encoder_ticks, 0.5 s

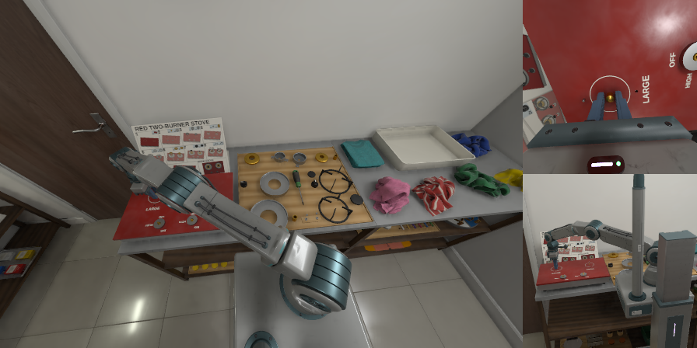R joints -59 70 -12 40 12 71 144, 467 582 91, 0 -1 -100, -100 6 0, 20. Torso joints 553. Base. Camera -1 144 758, 63 -6 -78, -9 -100 0
1376,2845,1912,2508,2182,2852,3687,20,553,0,0,2048

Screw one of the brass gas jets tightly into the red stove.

1417,2846,2032,2496,2068,2858,2989,20,553,0,0,2048
